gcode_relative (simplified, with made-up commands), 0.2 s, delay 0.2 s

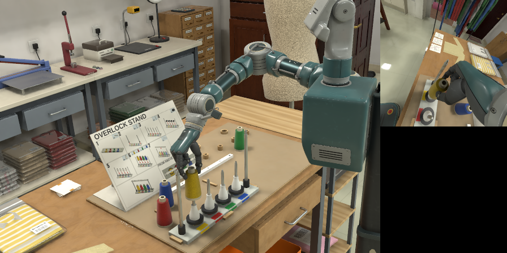R 451 134 221, -25 11 -96, 45 89 -2, 22, tips 15 21 124, 15 70 125, 7 45 62, -10 42 56, -22 42 51. Base. Camera -174 1250 941, 44 -80 -40, -89 -46 -6

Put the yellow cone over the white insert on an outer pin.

G91 G1 X0.5 Y-0.1 Z-29.4 A0.0 B0.0 C0.0 S6.8
